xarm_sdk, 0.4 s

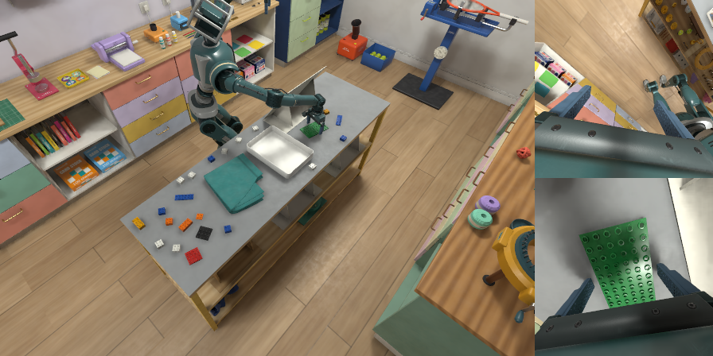R 522 -459 819, 2 0 -100, -23 97 0, 110. L 511 356 1201, -1 0 -100, -49 -87 1, 110. Base. Camera -252 -1649 2114, 22 56 -80, 94 -35 1
right.set_servo_cartesian([522.4, -458.7, 819.4, -180.0, 0.9, -166.6])
right.set_gripper_position(850)
left.set_servo_cartesian([511.2, 356.2, 1201.3, 179.6, 0.4, -29.5])
left.set_gripper_position(850)
base.move(0.0, 0.0, 0.0)

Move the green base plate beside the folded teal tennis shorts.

right.set_servo_cartesian([522.4, -458.7, 813.4, -179.9, 1.0, -166.6])
left.set_servo_cartesian([511.0, 356.3, 1201.4, 179.6, 0.4, -29.5])
base.move(-0.2, -0.2, 0.0)
